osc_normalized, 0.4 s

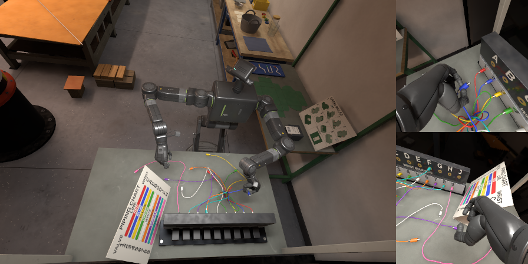R 405 -401 1053, 6 35 -93, 98 -17 0, 14, tips 18 27 106, 17 68 107, 7 43 74, -10 40 66, -21 40 59. L 566 70 1021, 34 -21 -92, -3 -98 22, 2, tips 20 -33 107, 19 -56 109, 6 -45 63, -10 -43 56, -22 -42 51. Base. Camera 866 -398 2057, -56 14 -81, 3 99 15

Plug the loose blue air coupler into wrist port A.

[0.000, 0.000, 0.000, 0.000, 0.000, 0.000, 0.71, 0.000, 0.000, 0.000, 0.000, 0.000, 0.000, 0.000, 0.000, 0.000, 0.000, 0.000, 0.000, 0.000, 0.000, 0.000, 0.031, 0.054, -0.017, -0.007, 0.000, 0.046, 1.00, 0.000, 0.000, 0.000, 0.000, 0.000, 0.000, 0.000, 0.000, 0.000, 0.000, 0.000, 0.000, 0.000, 0.000, 0.000, 0.000, 0.000, 0.000]
